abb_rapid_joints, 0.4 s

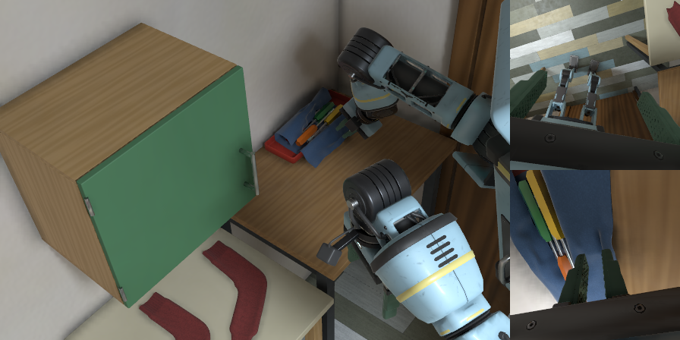R joints 131 55 123 101 136 44 -40, 122 -776 40, 28 -53 -80, -40 69 -60, 18. L joints 118 1 -67 75 99 -116 79, 431 -31 414, -1 0 -100, 0 -100 0, 110. Torso joints 492. Base. Camera 747 514 1266, -19 -70 -69, -94 34 -8
T_ROB_R: MoveAbsJ [131.4,54.6,122.9,100.6,136.2,44.1,-40.1], vmax, fine, tool0;
T_ROB_R: g_MoveTo 18.0;
T_ROB_L: MoveAbsJ [117.7,1.4,-67.1,75.0,98.8,-115.6,78.5], vmax, fine, tool0;
T_ROB_L: g_MoveTo 110.0;
Set_torso [491.6];
Set_base [0.0,0.0,0.0];

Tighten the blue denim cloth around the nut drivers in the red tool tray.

T_ROB_R: MoveAbsJ [136.3,51.0,116.8,102.7,124.5,40.9,-30.3], vmax, fine, tool0;
T_ROB_R: g_MoveTo 23.8;
Set_base [-0.2,0.1,0.0];
